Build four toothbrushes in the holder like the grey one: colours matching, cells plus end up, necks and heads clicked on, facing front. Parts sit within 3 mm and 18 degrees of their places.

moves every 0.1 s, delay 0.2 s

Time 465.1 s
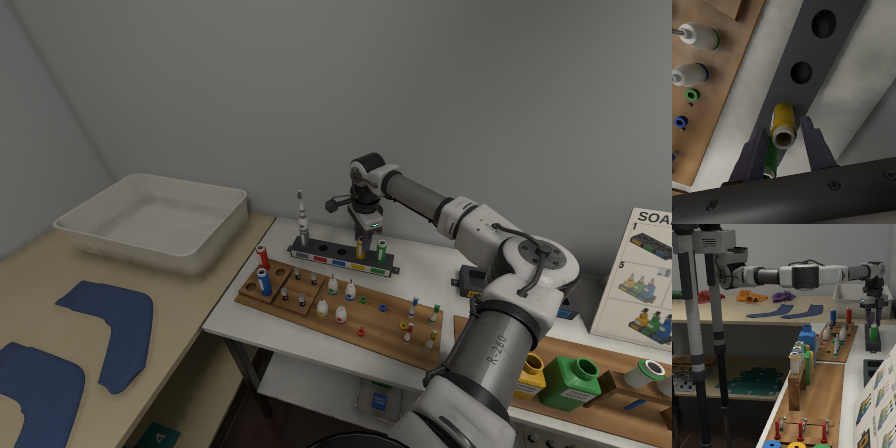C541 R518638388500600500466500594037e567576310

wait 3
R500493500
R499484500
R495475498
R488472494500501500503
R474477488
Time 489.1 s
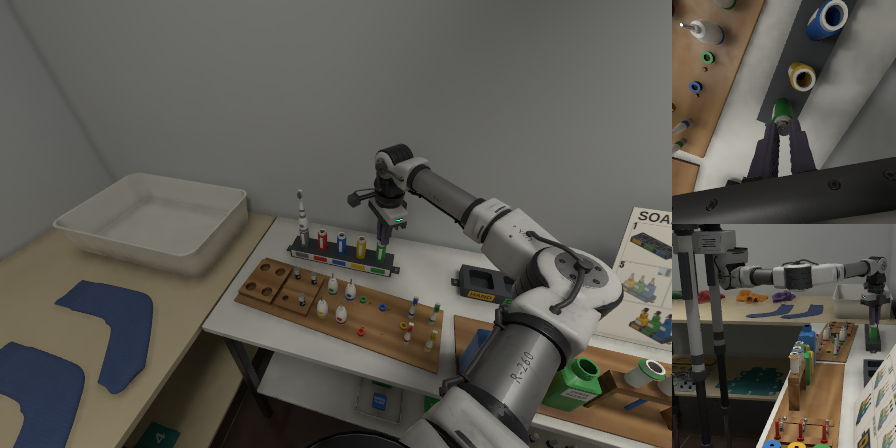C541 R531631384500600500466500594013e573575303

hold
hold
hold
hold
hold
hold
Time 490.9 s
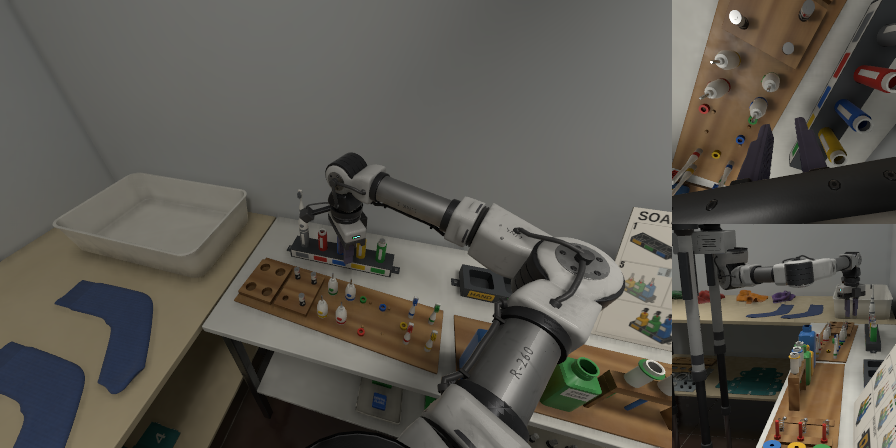C541 R501629364501600501466500594026e570572305

R462517474
R468516478499500501500
R478513485e491510509
R486508491e494509506
R494504496
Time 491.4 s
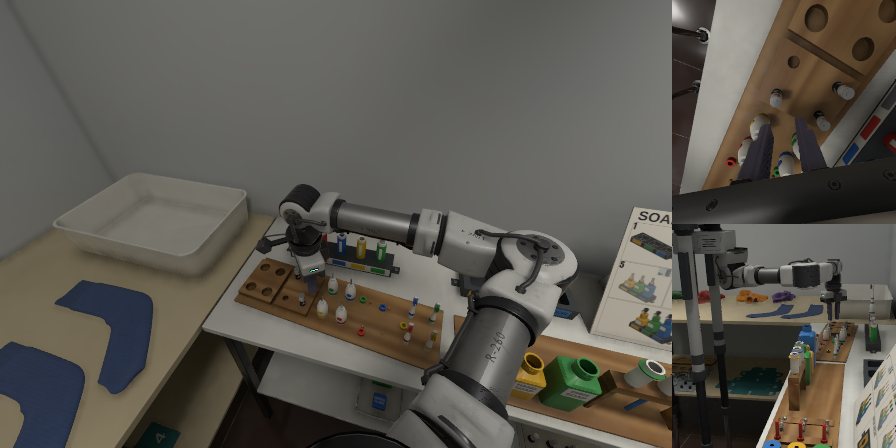C541 R481638351500600500466500594026e564576312

R498501499
hold
hold
R501505501
R501510502
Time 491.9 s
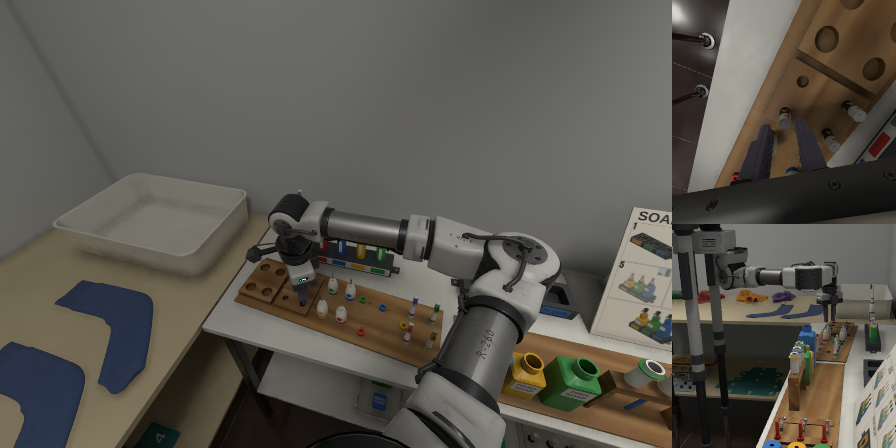C541 R479639350500600500466500594026e563577313

R500512501
R500509500
R500505500
hold
hold
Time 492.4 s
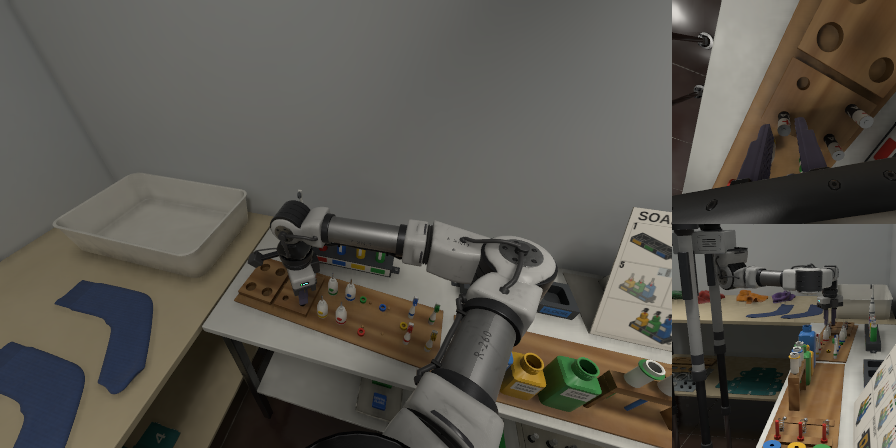C541 R479644350500600500466500594026e563580313

R500500500500500500475
hold
hold
hold
hold
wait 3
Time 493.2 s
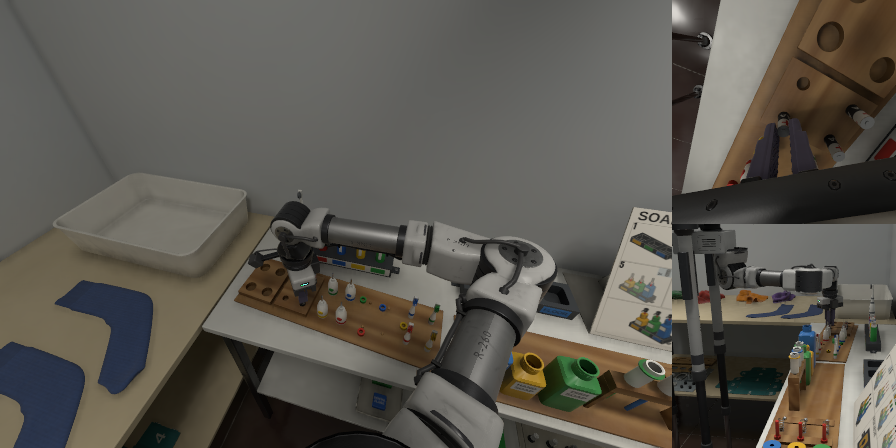C541 R479644350500600500466500594013e563580313

R500492500
R501484501
R506473507
R512466513
R518463518
R522464522
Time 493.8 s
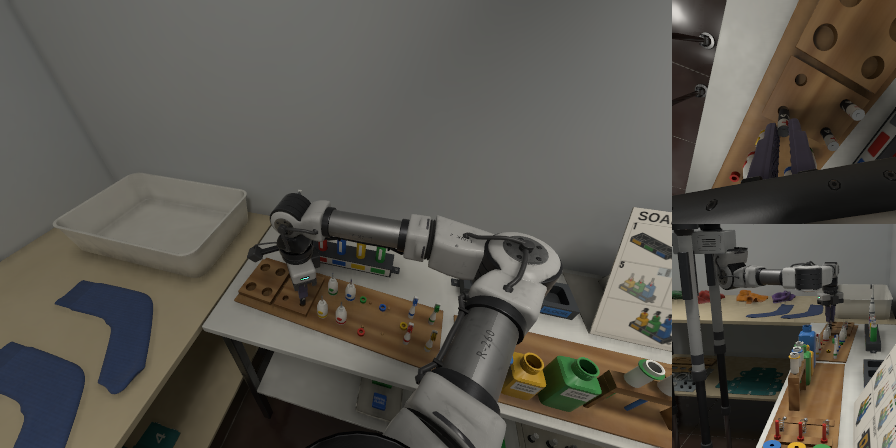C541 R481636352500600500466500594013e564574312

R528470528
R533476533501500499500
R536479535
R536481535
R537484536
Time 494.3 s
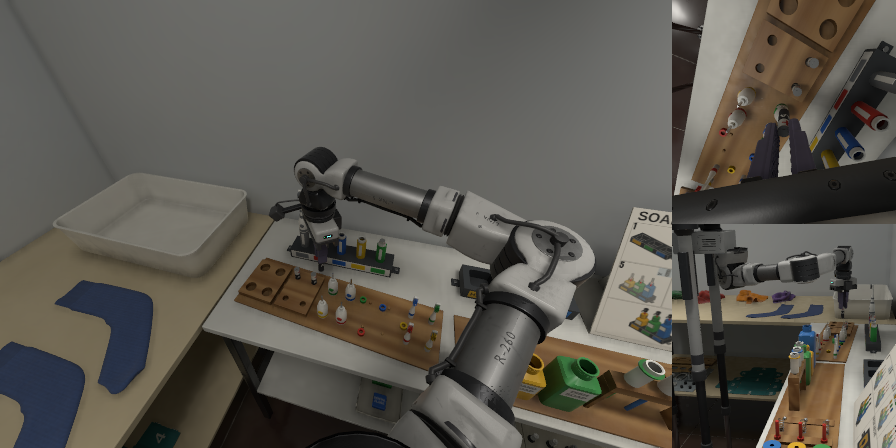C541 R495620366500600500466500594013e567568309

R536489536
R533497533
R529504528
R520507520
R512506512
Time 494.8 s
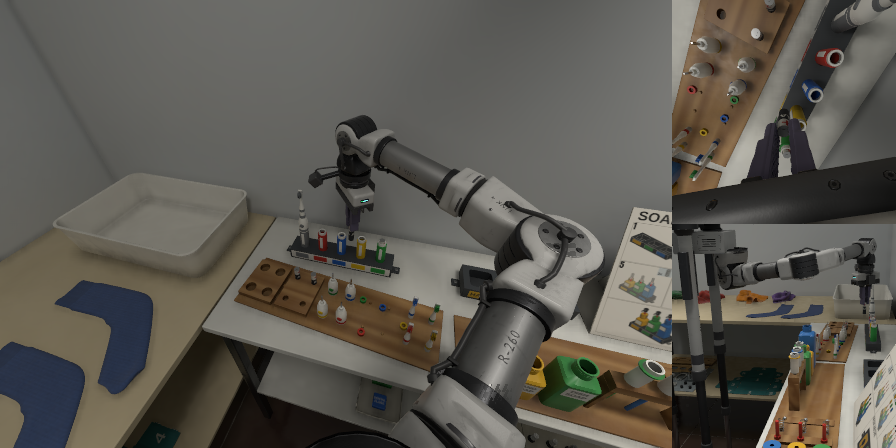C541 R513615383500600500466500594013e566567309

R505504505
hold
hold
hold
hold
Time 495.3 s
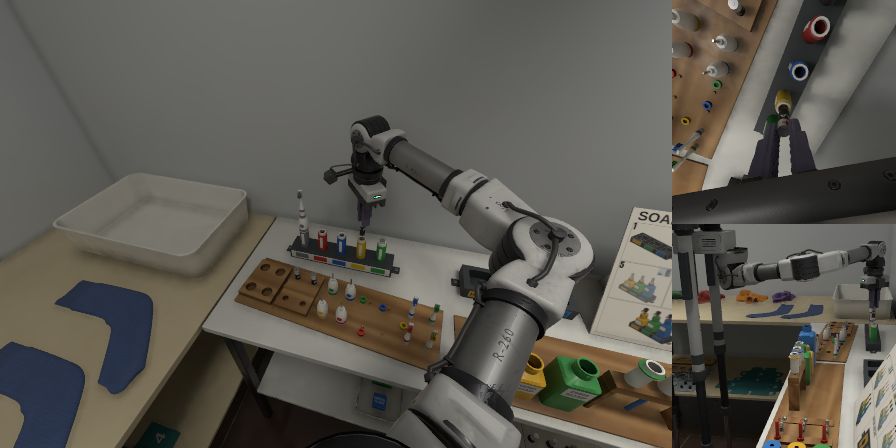C541 R518617387500600500466500594013e565568310

R499504500
R499510500
R500514500
R500515500
R500516500
R500516500
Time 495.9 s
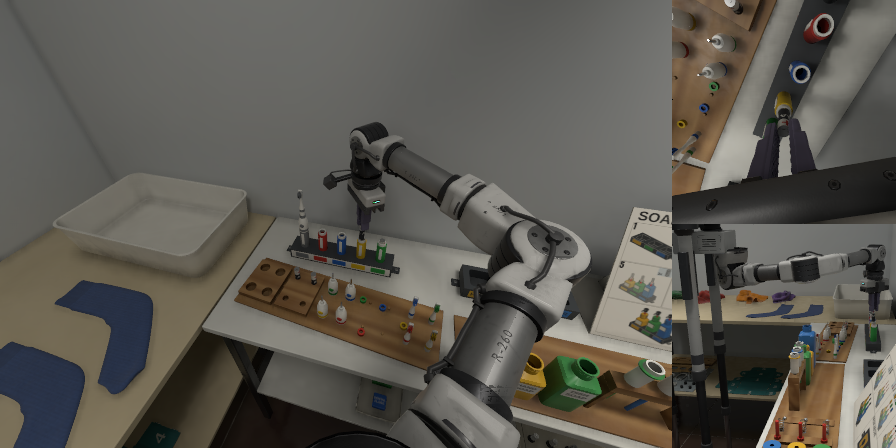C541 R517622387500600500466500594013e566570310

R500515500
R500515500
R500513500
R500510500
R500505500
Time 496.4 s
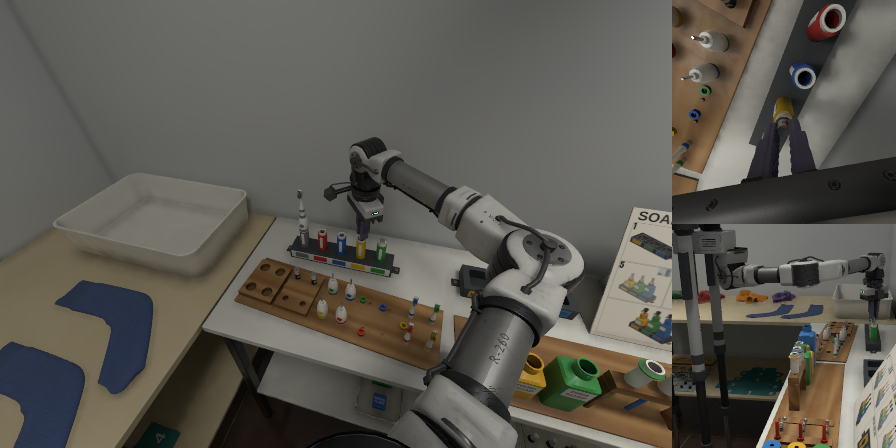C541 R517630387500600500466500594013e566574310

hold
hold
R500500500500500500513
hold
hold
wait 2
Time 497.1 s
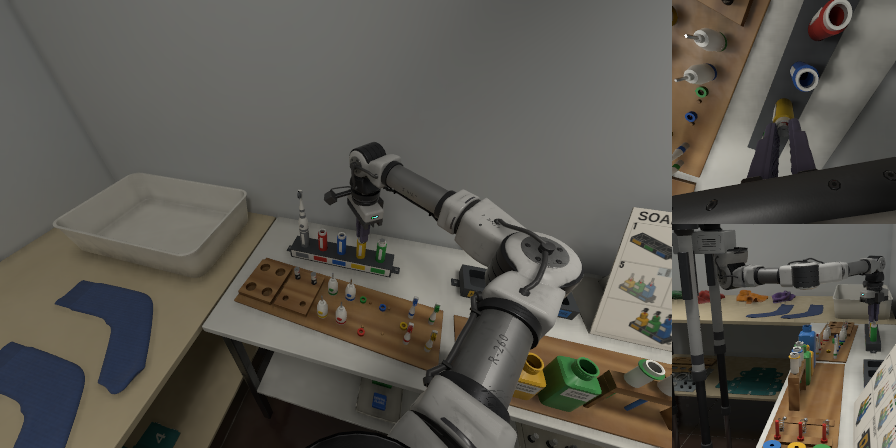C541 R517631387500600500466500594017e566574310

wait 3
R500492500
R497484498
R486479491
R474481482
R463491475e498499502
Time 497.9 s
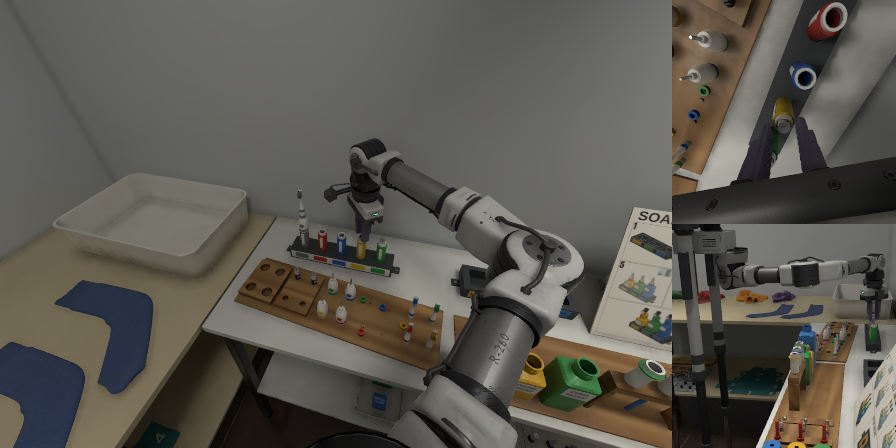C541 R516627387500600500466500594026e566572310

R457503472e496503504
R458519472e495510506
R462529474e495513506
R466531477
R471528481
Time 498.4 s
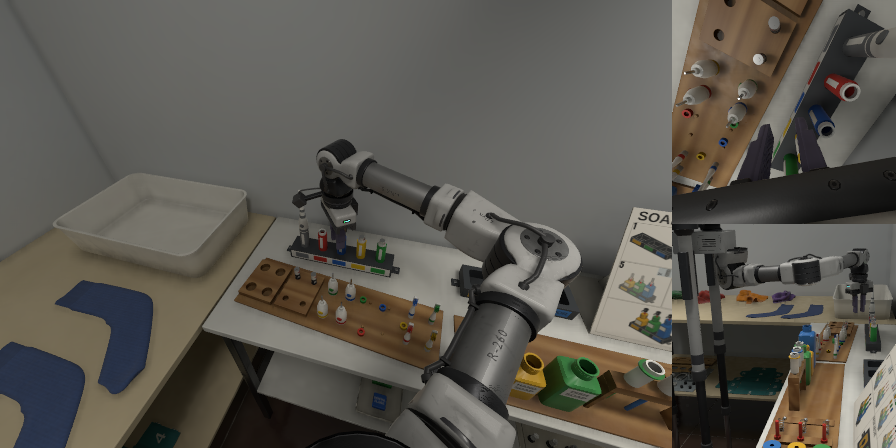C541 R495630373501600501466500594026e564574312

R480520487
R488513491
R494506496
hold
hold
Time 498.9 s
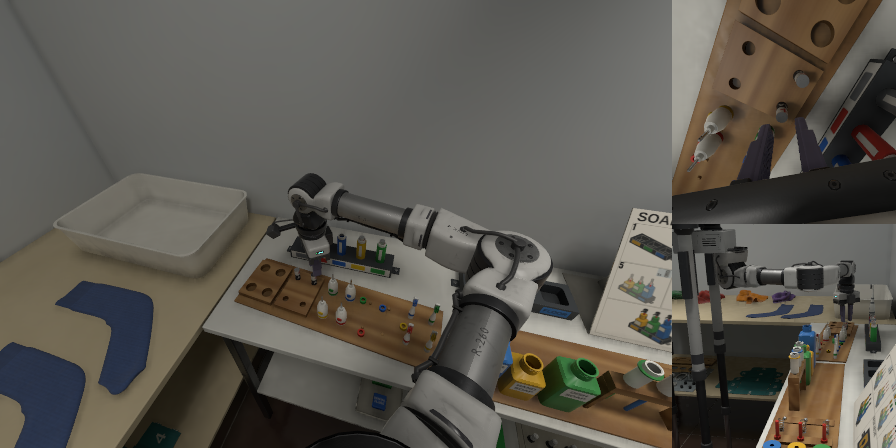C541 R486640366501600500466500594026e561579315

hold
R501506500
R501511500
R500512500
R500509500
R500505500
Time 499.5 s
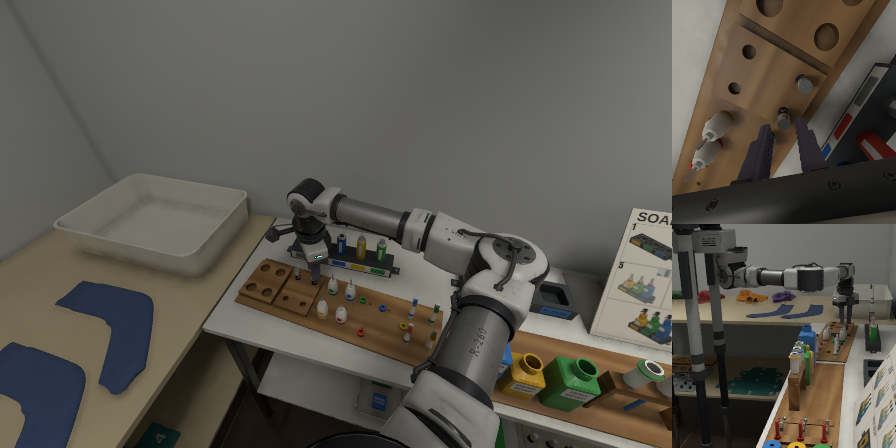C541 R486643366501600500466500594026e561580315

R500502500500500501500
hold
R500500500500500500475
hold
hold
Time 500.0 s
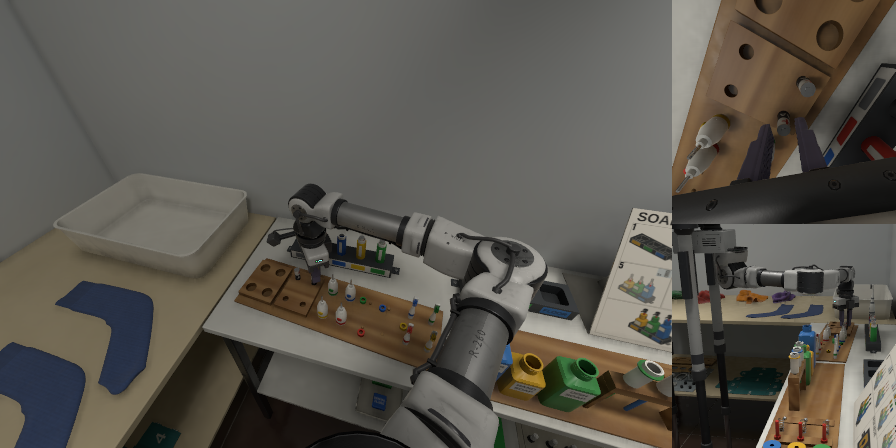C541 R486645366500600500466500594026e561581315

hold
hold
hold
hold
hold
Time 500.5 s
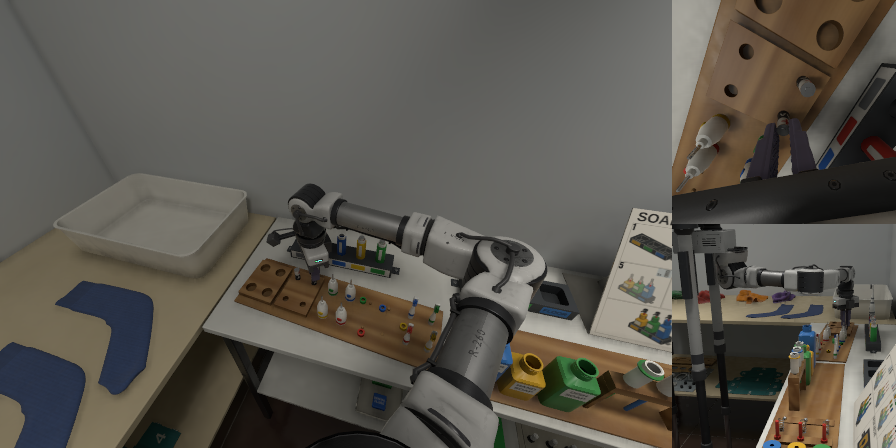C541 R486645366500600500466500594013e561581315

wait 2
R500493500
R500484501
R503471505
R507460509
R510454513
R511454515
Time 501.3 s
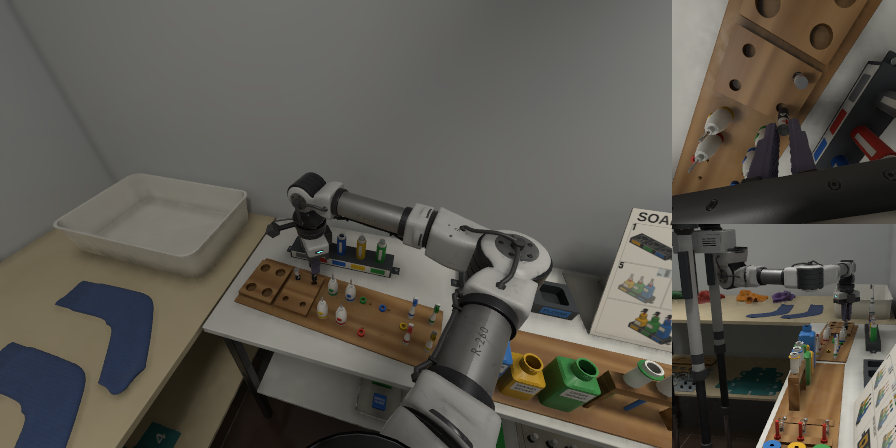C541 R487634368500600500466500594013e561575314

R511461516
R512470517
R518481525
R524490534
R526498536
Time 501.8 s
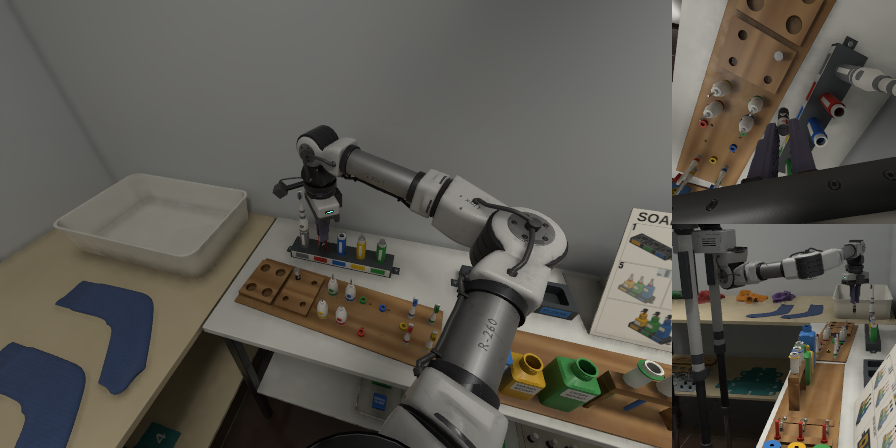C541 R494616377500600500466500594013e560567315

R523504531
R516507522
R510507513
R504504506
hold
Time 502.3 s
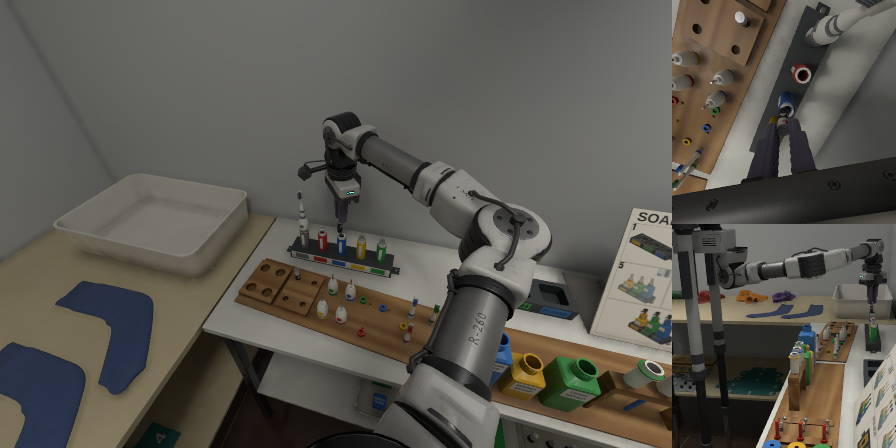C541 R504617391500600499466500594013e557568317

hold
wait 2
R501505499
R502510499
R501514500
R500515500
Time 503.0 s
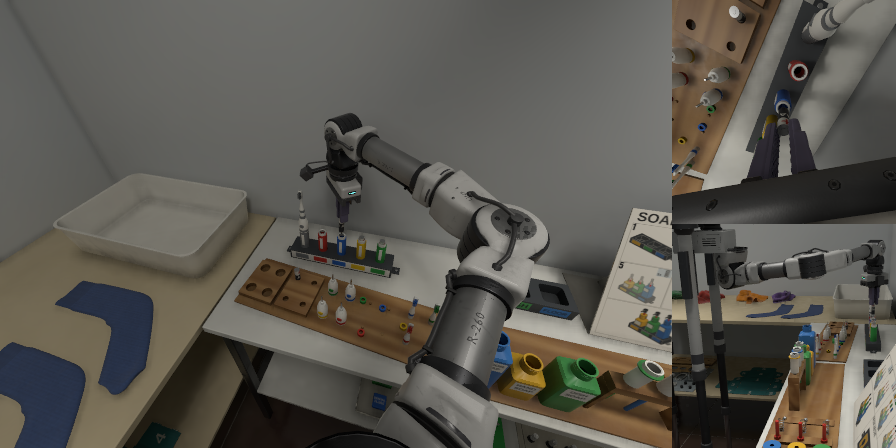C541 R504619391500600500466500594013e557569317

R500516500
R500516500
R500516500
R500515500
R500513500
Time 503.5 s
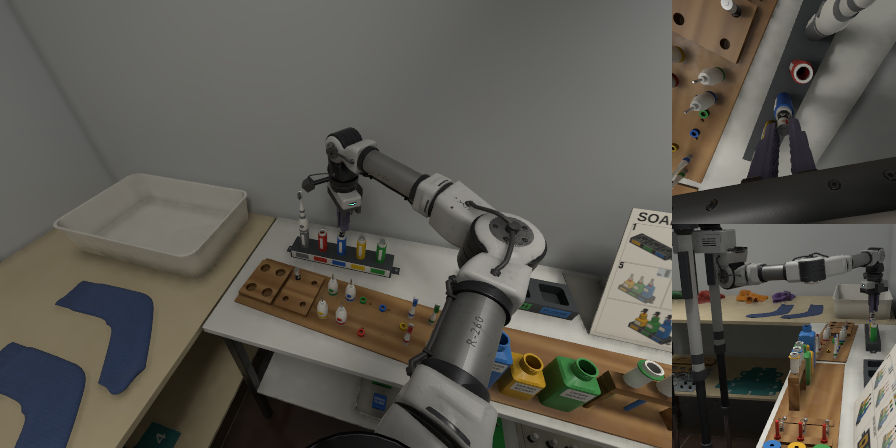C541 R504628391500600500466500594013e558573317

R500510500
R500506500
hold
hold
R500500500500500500513
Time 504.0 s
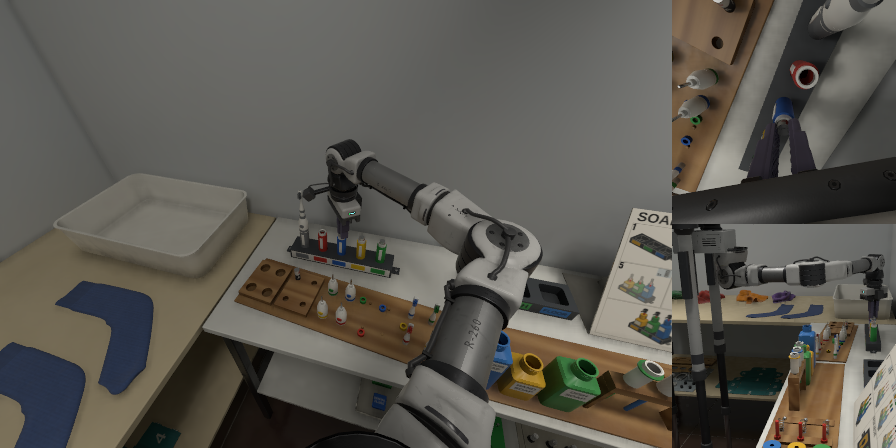C541 R504632391500600500466500594013e558575317

hold
hold
hold
hold
hold
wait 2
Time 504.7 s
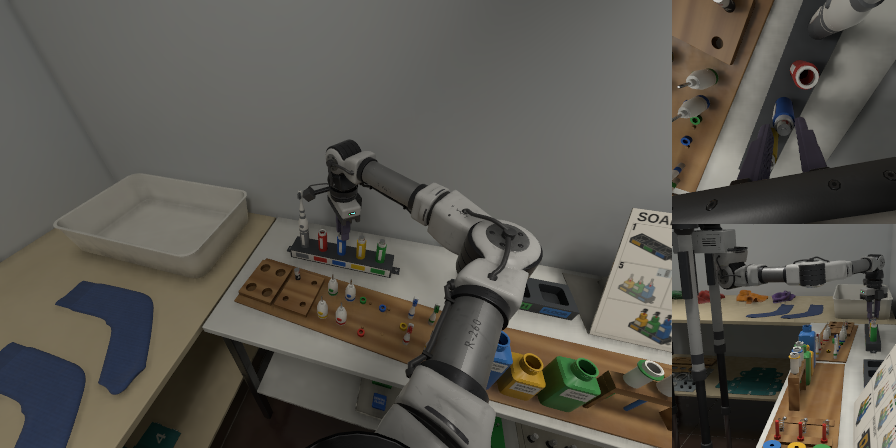C541 R504632391500600500466500594026e558575317

hold
hold
R500493500e499500501
R498485498
R490480488
R480481476
